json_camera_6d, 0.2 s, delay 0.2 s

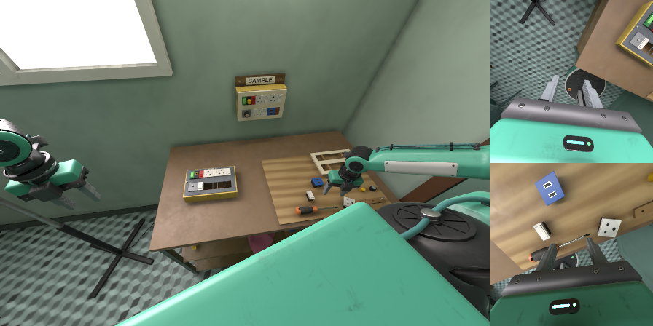R 380 126 698, -1 66 75, 99 9 -7, 60. L -435 101 438, -1 66 75, 92 -30 27, 48. Base. Head -24 49. Camera 713, 0 -66 -75
{"right": {"position": [0.380, 0.126, 0.698], "rotation": [0.110, -0.744, 0.659, 0.994, 0.086, -0.068], "gripper": 0.060}, "left": {"position": [-0.435, 0.101, 0.438], "rotation": [-0.402, -0.686, 0.606, 0.916, -0.298, 0.270], "gripper": 0.048}, "base": [0.000, 0.000, 0.000], "head": [-0.420, 0.848]}

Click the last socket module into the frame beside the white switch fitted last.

{"right": {"position": [0.466, 0.146, 0.707], "rotation": [0.345, -0.703, 0.622, 0.939, 0.258, -0.229], "gripper": 0.060}, "left": {"position": [-0.434, 0.101, 0.438], "rotation": [-0.402, -0.687, 0.606, 0.916, -0.298, 0.270], "gripper": 0.048}, "base": [0.000, 0.000, 0.000], "head": [-0.418, 0.849]}
